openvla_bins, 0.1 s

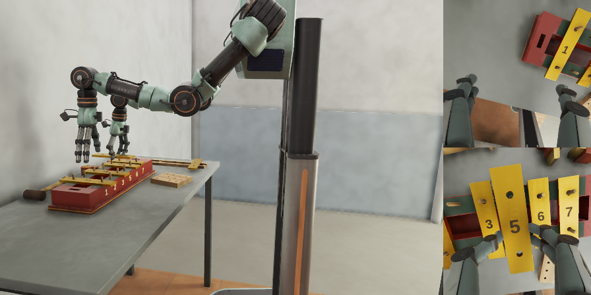R -437 29 1415, -14 96 25, 31 -20 93, 38, tips 0 -29 145, 12 25 147, -12 27 146. L -419 17 1083, -2 98 20, -4 -20 98, 126, tips 0 75 145, 12 -74 147, -12 -74 147. Base. Camera 1222, 2 -98 -20

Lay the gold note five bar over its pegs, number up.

127 133 129 128 128 128 47 128 128 128 128 128 128 128 128 128 128 128 128 128 128 128 255 128 128 128 128 128 128 128 128 128 128 128 128
